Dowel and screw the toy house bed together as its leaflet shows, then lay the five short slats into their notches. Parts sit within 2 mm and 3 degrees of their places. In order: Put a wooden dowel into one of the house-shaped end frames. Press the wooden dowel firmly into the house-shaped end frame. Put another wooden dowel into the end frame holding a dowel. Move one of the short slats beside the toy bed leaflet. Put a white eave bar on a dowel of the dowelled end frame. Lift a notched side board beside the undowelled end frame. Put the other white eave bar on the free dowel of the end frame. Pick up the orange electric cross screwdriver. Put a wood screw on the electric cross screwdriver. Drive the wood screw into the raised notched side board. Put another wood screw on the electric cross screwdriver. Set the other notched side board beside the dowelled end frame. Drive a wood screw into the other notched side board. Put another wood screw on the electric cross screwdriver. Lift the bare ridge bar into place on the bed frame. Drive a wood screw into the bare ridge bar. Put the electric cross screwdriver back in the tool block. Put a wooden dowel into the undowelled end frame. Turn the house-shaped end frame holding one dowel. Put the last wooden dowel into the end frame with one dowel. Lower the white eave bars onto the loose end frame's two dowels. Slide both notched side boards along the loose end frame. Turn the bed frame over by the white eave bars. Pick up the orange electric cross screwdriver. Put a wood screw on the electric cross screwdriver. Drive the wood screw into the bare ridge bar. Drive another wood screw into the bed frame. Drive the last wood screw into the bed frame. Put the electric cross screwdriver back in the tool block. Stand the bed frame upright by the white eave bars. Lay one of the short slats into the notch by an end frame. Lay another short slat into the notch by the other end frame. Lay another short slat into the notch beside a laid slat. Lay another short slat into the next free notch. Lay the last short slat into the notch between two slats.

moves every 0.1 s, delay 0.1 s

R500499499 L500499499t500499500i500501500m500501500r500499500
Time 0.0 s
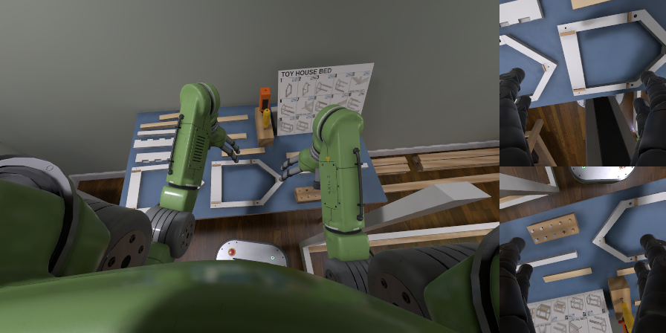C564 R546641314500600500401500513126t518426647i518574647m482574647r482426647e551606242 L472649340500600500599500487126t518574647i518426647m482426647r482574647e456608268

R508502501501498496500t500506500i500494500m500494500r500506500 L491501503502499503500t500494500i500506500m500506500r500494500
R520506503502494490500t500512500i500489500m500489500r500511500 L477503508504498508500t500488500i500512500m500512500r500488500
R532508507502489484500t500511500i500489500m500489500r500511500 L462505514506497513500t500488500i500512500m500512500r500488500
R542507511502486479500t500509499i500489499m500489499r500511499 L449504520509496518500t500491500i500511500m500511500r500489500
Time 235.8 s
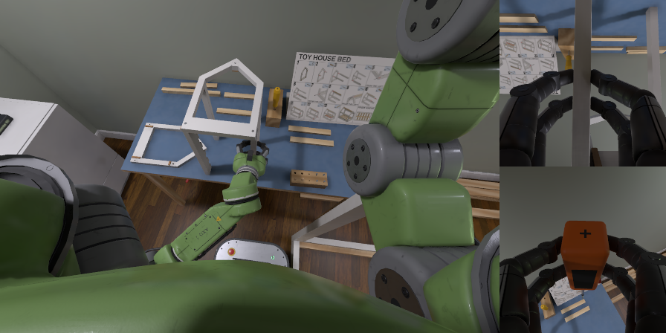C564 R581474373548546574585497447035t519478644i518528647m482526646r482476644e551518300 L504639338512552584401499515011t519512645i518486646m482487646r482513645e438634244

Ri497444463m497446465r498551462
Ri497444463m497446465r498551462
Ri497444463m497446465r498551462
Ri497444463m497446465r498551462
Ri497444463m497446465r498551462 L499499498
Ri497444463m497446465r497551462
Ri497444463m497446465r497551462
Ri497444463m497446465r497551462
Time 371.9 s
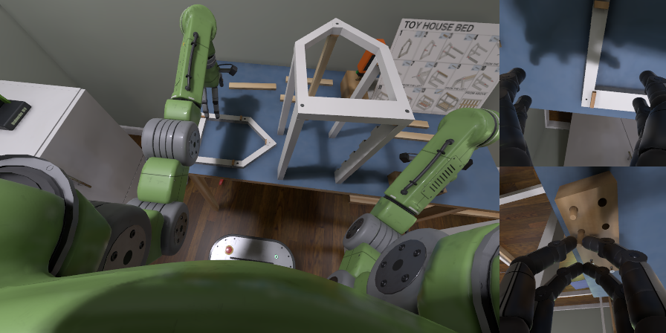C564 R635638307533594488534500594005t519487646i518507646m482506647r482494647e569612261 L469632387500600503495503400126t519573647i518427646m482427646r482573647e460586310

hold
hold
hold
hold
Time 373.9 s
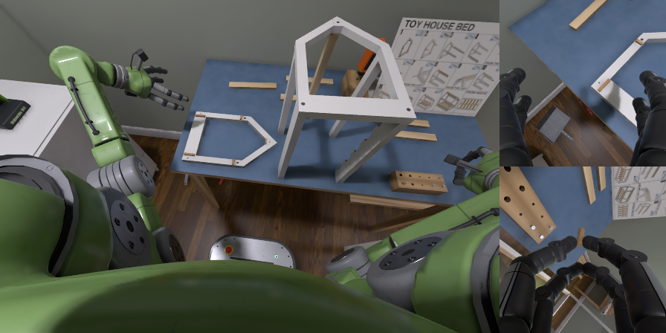C564 R643603306558557558525419553004t519487646i518507647m482506647r482494647e557620244 L433617384559563550563503422126t519573647i518427646m482427646r482573647e434594288

R505449501521502477500i500493497m500490496r500510496 L484495498503494492500
R501445504517500475500
R494443507511498474500
R487443510506496475500 L501500499500500500500
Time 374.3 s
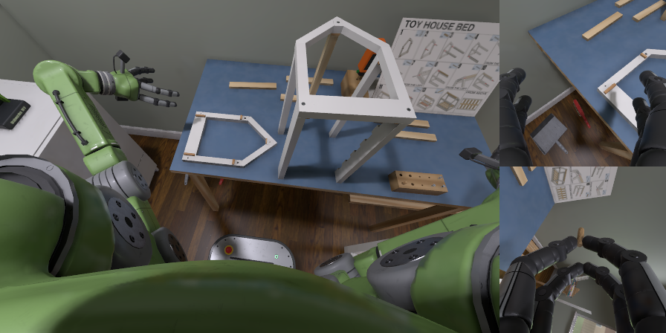C564 R644581307571522567498406533004t519487646i518507647m482506647r482494647e553624242 L428616384560558555567500426126t519573647i518427646m482427646r482573647e432595287

R479445513502493477500e504501502 Le499505501
R473449515499492478500
R466454517497490480500
R461458519495489482500i500494497m500491496r500509496
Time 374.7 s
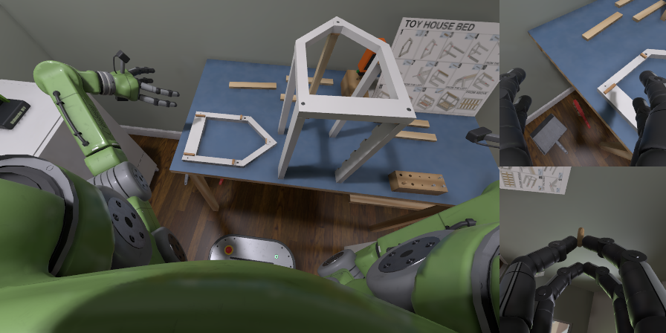C564 R632555315565496576460413529004t519487646i518507647m482506647r482494647e557623245 L428616384560557555567500426126t519573647i518427646m482427646r482573647e432596287

R457464520494489484500i500493497
R453469521494489486500m500490496r500510496
R450473522493488488500
R448477522493488489500
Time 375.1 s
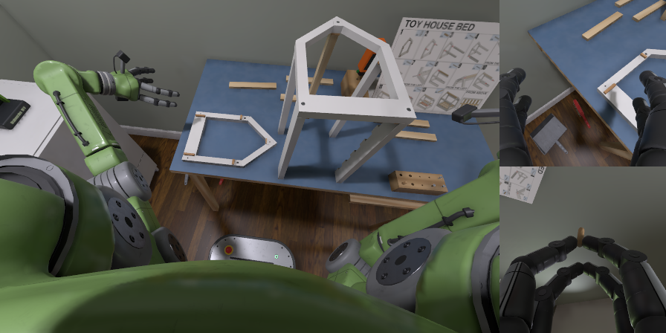C564 R614542323553491585440426529004t519487646i518507646m482506647r482494647e560620249 L428616384560558555567500426126t519573647i518427646m482427646r482573647e432596287

R447482522493489491500
R445487523493490492500
R445490523494490493500
R444493523494490494500
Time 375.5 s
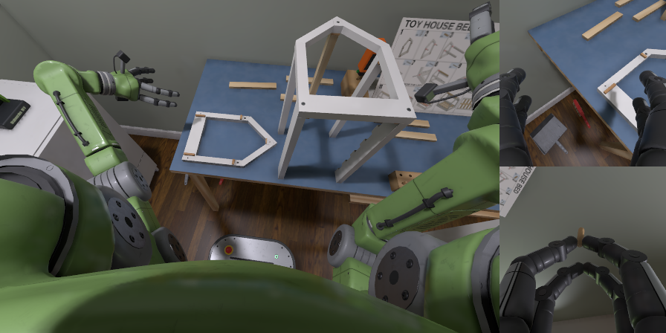C564 R587535335536494593425439525004t519487646i518507646m482506647r482494647e558613258 L428616384560558555567500426126t519573647i518427646m482427646r482573647e432596287

R444497523495491495500
R443500523495492495500t500503499i500495498m500493497r500507497
R444503523495492495500
R447505521496492496500
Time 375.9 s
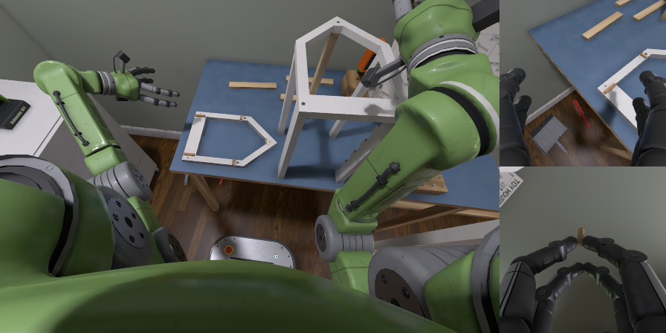C564 R562535346525499597418447521004t519487646i518507647m482506647r482494648e549609265 L428616384560558555567500426126t519573647i518427646m482427646r482573647e432596287

R467503512498495498500
hold
L501498498
R502500498
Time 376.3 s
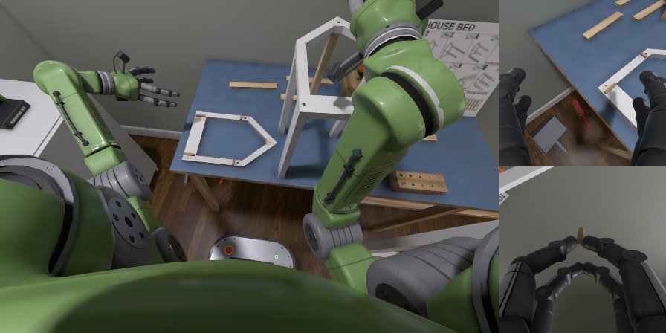C564 R554536349521501598416449519004t519487646i518507646m482506647r482494648e546609267 L429616384561558555567500426126t519573647i518427646m482427646r482573647e432596287

hold
hold
R501500499
R502500498
R502500498
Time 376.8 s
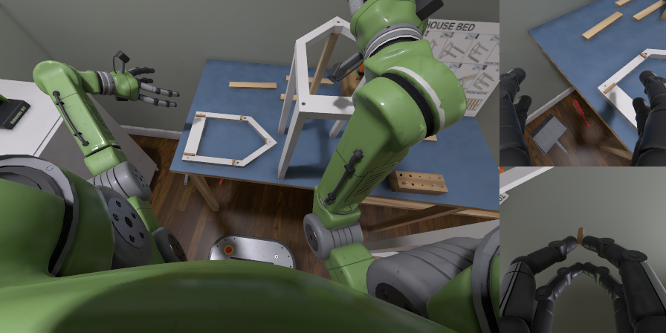C564 R554536349521501598416449518004t519487646i518507646m482506647r482494648e546609266 L428616384561558555567500426126t519573647i518427646m482427646r482573647e432596287

hold
L501499499
hold
R488502504499499499500
R466508513497496498500
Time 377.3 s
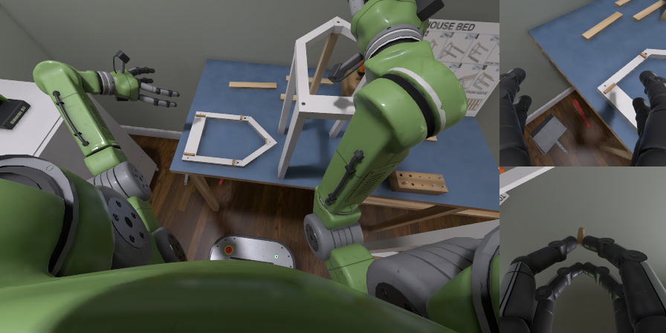C564 R554536349521501598416449518004t519487646i518507646m482506647r482494648e546609266 L428616384561558555567500426126t519573647i518427646m482427646r482573647e432596287

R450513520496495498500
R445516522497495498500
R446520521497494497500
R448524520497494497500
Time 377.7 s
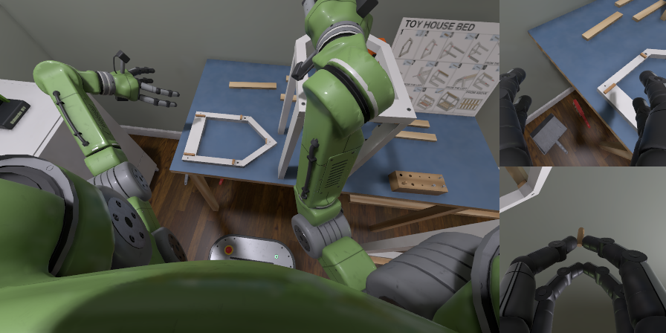C564 R535541357515505599414452516004t519487646i518507646m482506647r482494648e539609268 L429616384560558555567500426126t519573647i518427646m482427646r482573647e432596287

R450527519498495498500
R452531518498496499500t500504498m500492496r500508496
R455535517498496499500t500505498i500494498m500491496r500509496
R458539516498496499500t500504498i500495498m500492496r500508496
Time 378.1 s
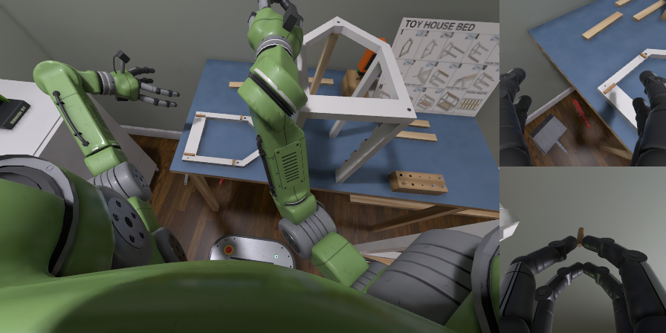C564 R513553367509509599411456512004t519487646i518507646m482506647r482494647e532611269 L429616384560558555567500426126t519573647i518427646m482427646r482573647e433596287

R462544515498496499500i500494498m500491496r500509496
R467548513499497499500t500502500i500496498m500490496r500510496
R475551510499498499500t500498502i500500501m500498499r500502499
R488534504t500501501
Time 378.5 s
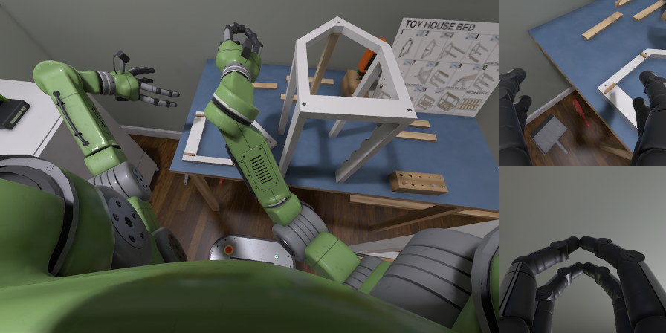C564 R495572374505512599410458509000t519490645i518504645m482506647r482494647e530616267 L429616384560558555567500426126t519573647i518427646m482427646r482573647e433596287

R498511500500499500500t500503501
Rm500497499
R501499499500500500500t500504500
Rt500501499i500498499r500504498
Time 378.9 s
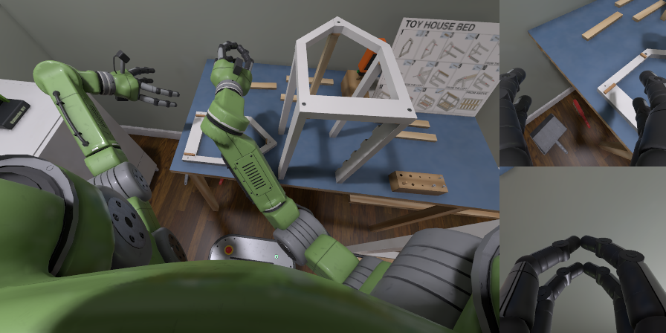C564 R492581375504512599410458509000t519491647i518505647m482507647r482494647e531618265 L429616384561558555567500426126t519573647i518427646m482427646r482573647e433596287

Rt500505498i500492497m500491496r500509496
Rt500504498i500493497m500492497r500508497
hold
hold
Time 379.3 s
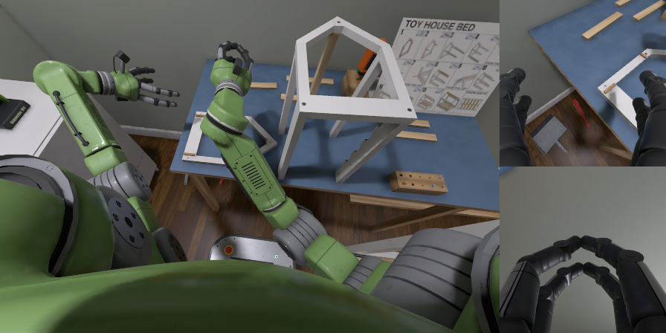C564 R492581375504512599410458509000t519492646i518504647m482506647r482494647e531618266 L429616384561558555567500426126t519573647i518427646m482427646r482573647e433596287

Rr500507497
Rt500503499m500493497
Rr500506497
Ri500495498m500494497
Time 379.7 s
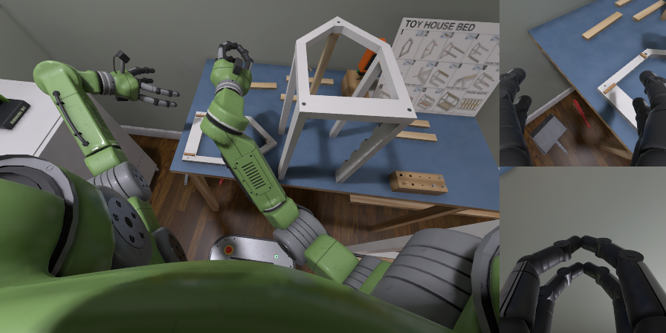C564 R492581375504512599410458509000t519492646i518504647m482506647r482494647e531618266 L429616384561558555567500426126t519573647i518427646m482427646r482573647e433596287

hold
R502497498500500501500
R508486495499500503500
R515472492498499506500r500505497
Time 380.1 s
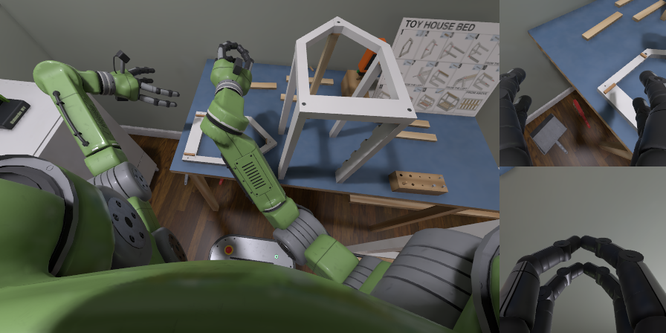C564 R492580375504513599410457509000t519492647i518504647m482506647r482494647e531618266 L429616384561558555567500426126t519573647i518427646m482427646r482573647e433596287

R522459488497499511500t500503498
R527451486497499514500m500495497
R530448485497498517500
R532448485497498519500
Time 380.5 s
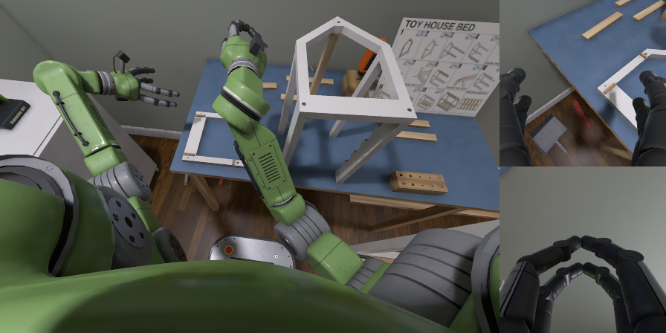C564 R502562370499517599419443509000t519492646i518504647m482506647r482494646e532610270 L429616384561558555567500426126t519573647i518427646m482427646r482573647e433596287

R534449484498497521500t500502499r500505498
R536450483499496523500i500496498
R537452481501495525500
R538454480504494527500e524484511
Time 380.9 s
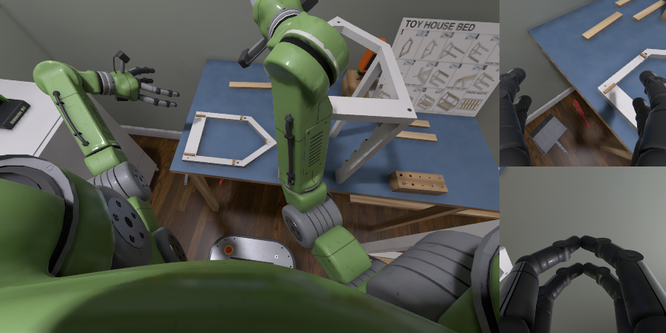C564 R516541363488517598441419507000t519491646i518504646m482506646r482494646e538600275 L429616384561558555567500426126t519573647i518427646m482427646r482573647e433596287

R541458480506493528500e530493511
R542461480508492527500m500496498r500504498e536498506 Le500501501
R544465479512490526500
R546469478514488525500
